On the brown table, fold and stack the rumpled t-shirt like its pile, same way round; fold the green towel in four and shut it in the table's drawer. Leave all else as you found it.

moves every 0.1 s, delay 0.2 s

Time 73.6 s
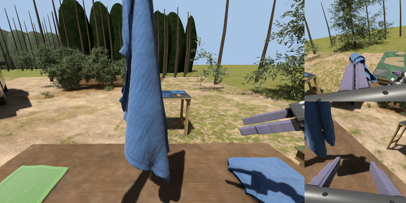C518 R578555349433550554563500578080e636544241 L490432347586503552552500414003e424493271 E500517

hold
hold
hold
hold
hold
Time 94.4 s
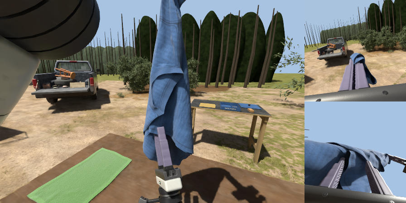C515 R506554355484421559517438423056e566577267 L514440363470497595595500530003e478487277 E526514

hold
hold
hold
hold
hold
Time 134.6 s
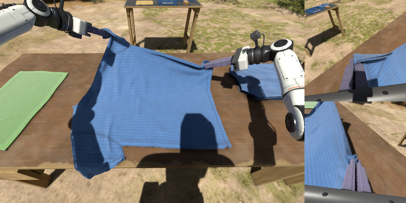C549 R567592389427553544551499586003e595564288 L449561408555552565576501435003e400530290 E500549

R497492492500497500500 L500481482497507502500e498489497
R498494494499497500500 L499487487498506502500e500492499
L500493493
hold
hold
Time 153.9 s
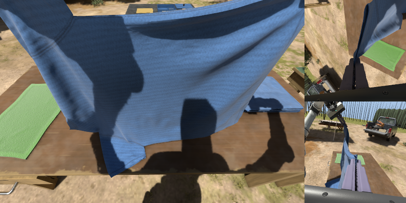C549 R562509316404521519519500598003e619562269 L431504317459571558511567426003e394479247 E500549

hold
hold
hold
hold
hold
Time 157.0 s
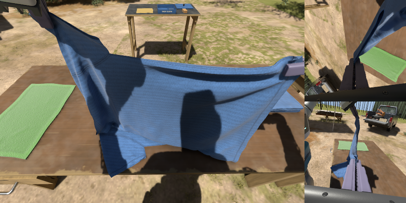C549 R569543307408532522524501597003e623579244 L441531336459571558512567426003e401483264 E500549

R504523523499502497500 L506521523
R504521525499502497500 L505520523e511505515
R503520526 L505520523e511505514
R503519527500502498500 L505519522
R503517529500502498500 L505518522
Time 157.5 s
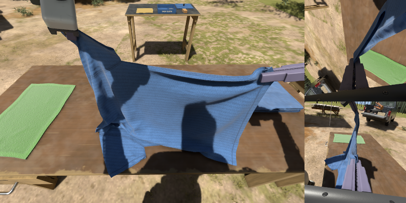C549 R571556320410536524526500597003e623579246 L444543349459571557512566426003e407487273 E500549

R502516529499502498500 L503517521
R502515529499502498500 L503516520
R502514529500502498500 L503515519
R502513529 L504515518
R502511524500501499500 L503511514
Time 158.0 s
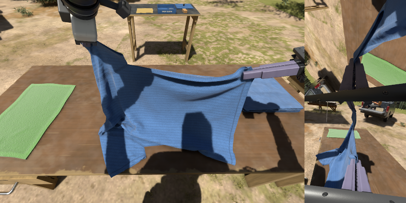C549 R572565336412539526529501596003e620577255 L446552360459571557512566426003e412492281 E500549

R502507517500501498500 L502507510
R500503508 L501503505
L500501501
R500500500
hold
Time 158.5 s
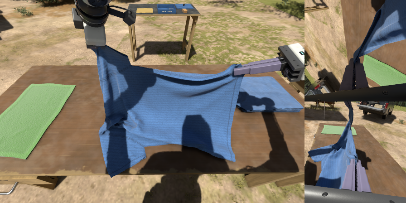C549 R573568344413541527529500596003e617576261 L447556365459571557512567426003e414495284 E500549

hold
hold
hold
hold
hold
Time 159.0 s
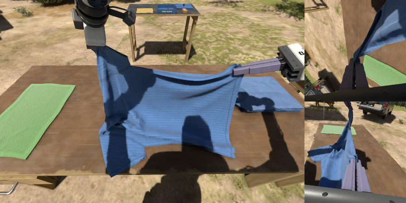C549 R573568344413541527530500596003e617576261 L447556365459571557512567426003e414495284 E500549

hold
hold
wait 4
R500504505500502500500 L500501506502500500500
R500509511500503500500 L500503512503500500500e504501503
R501515517499504499500 L501506519504501499500e506504505
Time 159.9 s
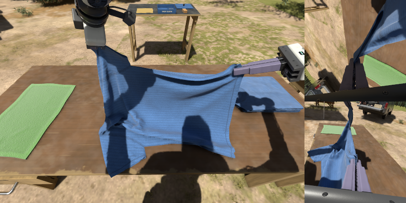C549 R573569345413541528531500595003e617576261 L447556366459570558512567427003e414495284 E500549

R501518521499505498500 L502507525506501498500
R500520522499505498500 L502508527506501498500
R500520522500506498500 L502507526506501499500
R501521522500506498500 L502507526507501499500
R501521522499506499500 L502508526507501499500
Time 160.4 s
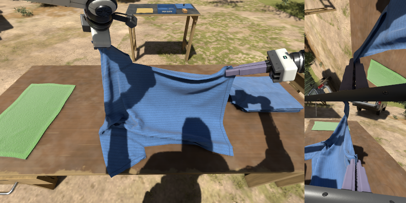C549 R573580357417544535540500592003e614577264 L448561380461565565513574434003e418499288 E500549

R501521522499506499500 L502509526507501499500
R500521522500506498500 L502509526507501498500e508509507
R501521522500506498500 L502509525507501498500
R501521521499506498500 L502509525506502498500
R501521521499507499500 L502510525506502498500
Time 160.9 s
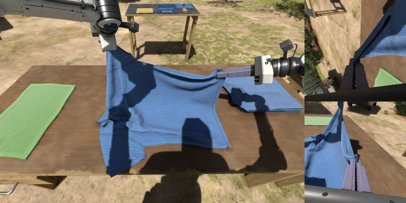C549 R573591368422546542548500588003e609578268 L449565393464558573514581442003e422506293 E500549

R500521522500508499500 L502510525507502497500
R501522521500508499500 L503510525507502497500
R501522521499507499500 L502510525506502497500
R501521521499507499500 L503511525506502497500
R500522520499508499500 L503511525507502497500e506524507
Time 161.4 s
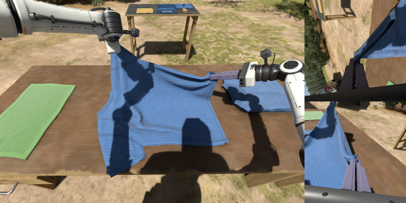C549 R573604381429548552560501580003e604580272 L450572408470551581517586452003e425515297 E500549

R500522520500508499500 L502512524507502497500e506526507
R500521520500507499500 L502512523507502497500e510523507
R500517516500506499500 L502509519506502498500
R501513511499505499500 L502506514504501499500
R501506505 L501503507
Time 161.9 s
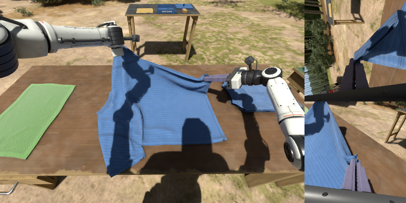C549 R573615390437549560569501572003e597580277 L451578420475543587519590461003e430527300 E500549

R501501502
hold
hold
hold
hold
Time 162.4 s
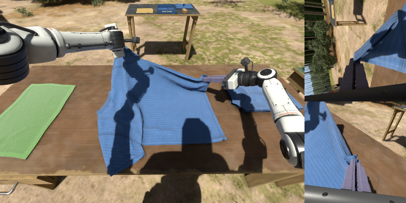C549 R573616392438550560570501571003e596579278 L452578422475542587519590462003e432529301 E500549

L500499500
hold
L499499500
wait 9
R501503506500503500500 L501506500
R501507513500505499500 L502514500500500499500
R502511521500508499500 L503523500499500499500
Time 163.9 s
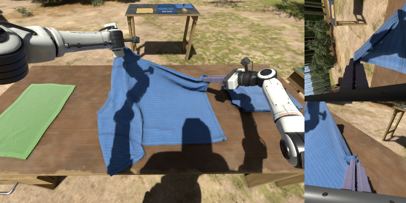C549 R573616392438550561570501571003e596579278 L451578422475542587519590462003e432530301 E500549

R503514526500511500500 L504529500
R504515528500513500500 L504531499499500499500
R505514527500514499500 L504530498498500499500
R506510521501514498500 L504523497498500499500
R505507514502512497500 L505515495497500500500
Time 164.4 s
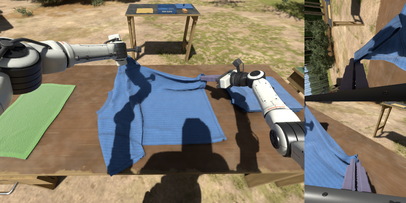C549 R575623404450550571582501557003e588575286 L453593421476545586521589460003e435539301 E500549

R504503505504503493500 L504507492497500502500e502496500
R501499500505493490500 L503502487496499504500
R501498497505489489500 L502499482496499504500
R501497496505489488500 L502500478496499504500
R501497495505489488500 L502500475496499504500
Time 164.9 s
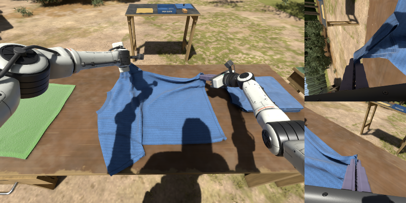C549 R576624409460550576584487553003e587576285 L455598416474549583518587455003e435537301 E500549

R501497494505488488500 L502500473496499505500
R501498494506488488500 L502499473496499505500
R500499494506488488500 L502501473496499504500e495488499
R500500492505489490500 L502504472497496500500e496491499
R501501491504489491500 L502508471498493497500e498494499
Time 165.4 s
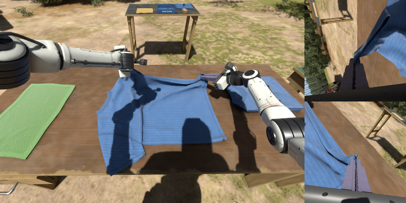C549 R577623405454553572562461568003e589575285 L457598401468552579511585448003e430530300 E500549

R501504491504489492500 L502511471498492496500e500498500
R501504491504490493500 L501514472498492497500e499503500
R501504491504491493500 L501517473499493497500e498506500
R501504490504491493500 L501519474499493496500e500509501
R500505490504491493500 L501519475499493496500e502508501
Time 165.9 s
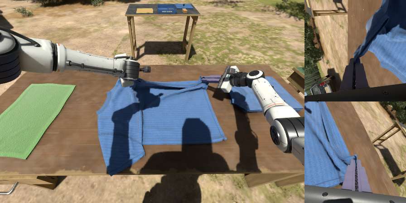C549 R577625401449554567541448574003e591574285 L458605385461557573523582448003e429530300 E500549

R500505491504491493500 L501520475498493497500
R501505492504492493500 L501520474498494497500
R501506491504492494500 L501520475499494498500
R500506491504491494500 L501521476499495498500
R500507492504492494500 L502522477498496499500
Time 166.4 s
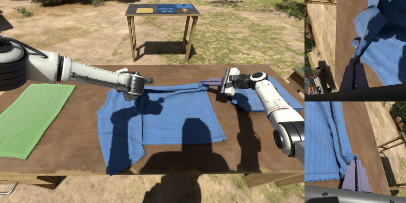C549 R578628396446556562522437575003e593576283 L458616371456560566534580450003e429535301 E500549

R500507493504492494500 L501523478498495499500
R500508493504492494500 L502524479498495499500
R500507493504493494500 L501524480499496499500e507513500
R500508493503493494500 L500523481499496499500
R501507494503494495500 L501520485498497499500
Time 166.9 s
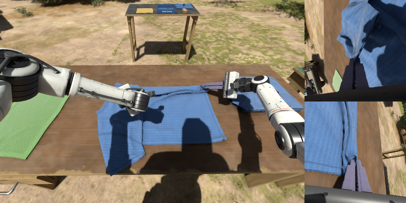C549 R578631392443558559505431572003e593576282 L459627360452563561539578451003e432543301 E500549

R500505496502496497500 L501515490499498499500
R500503498501498499500 L500508495
L500502498500499500500
hold
hold
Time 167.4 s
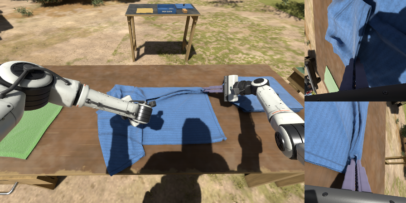C549 R578634390442559557495428569003e593576283 L459635354450564559542577452003e434548300 E500549

hold
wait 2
R500495500499502501500
R499489501497505504500
R498482502495509507500
R498478503494511509500
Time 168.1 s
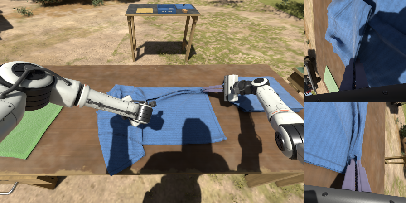C549 R578633390443559557498429570003e594578281 L459635354450564558542577452003e434547300 E500549

R497477503494511510500
R496478504494511511500e508503492
R497480505493512511500e507501494
R498482506493512511500
R498485507494512510500
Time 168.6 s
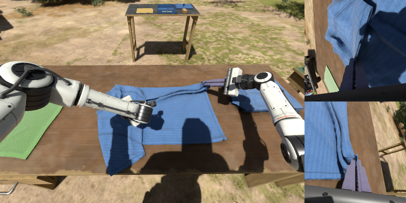C549 R576620392445555563528441576003e598581276 L459635354450564558542577452003e434547300 E500549

R497488507494512510500
R497491507493512510500
R498494508493512511500
R498496509494512511500
R498498510496513510500
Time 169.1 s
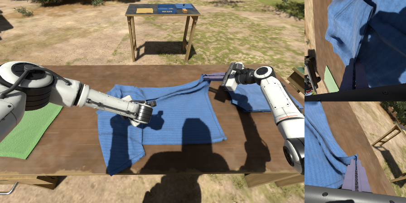C549 R575614396450553568555459573003e598581276 L459635354450564558542577452003e434547300 E500549

R497500511496513509500
R498500513496513510500
R498500515496513510500
R498501516496514510500
R498501517497514510500
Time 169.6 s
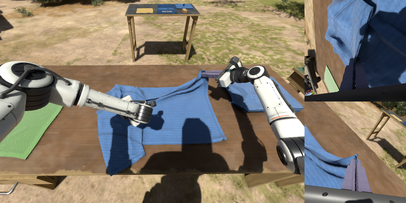C549 R573613403457550575577478559003e594582277 L459635354450564558542577452003e434547300 E500549

R498501517497513510500
R500501517496513510500
R500503516496513509500
R500510516498511506500
R501519517500509502500
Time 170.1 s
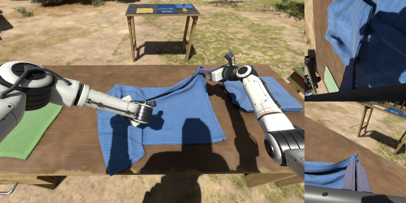C549 R573614411466549581591496541003e587581282 L459635354450564558542577452003e434547300 E500549

R501525516501507501500
R500525512502506499500
R500515505502500495500
R501503499502493491500
R502495495503489490500
